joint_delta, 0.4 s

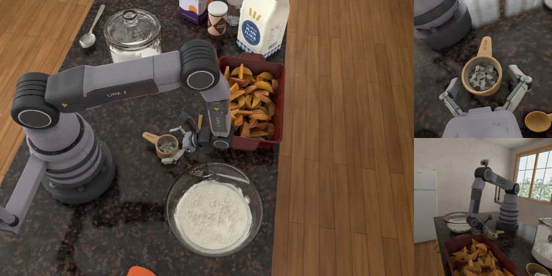R joints -15 73 100 15 62 2, 240 113 31, -82 1 -57, 1 100 0, 92. Camera 425 -421 973, -6 53 -85, 99 16 3

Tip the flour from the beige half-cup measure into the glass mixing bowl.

R500500500500500500469
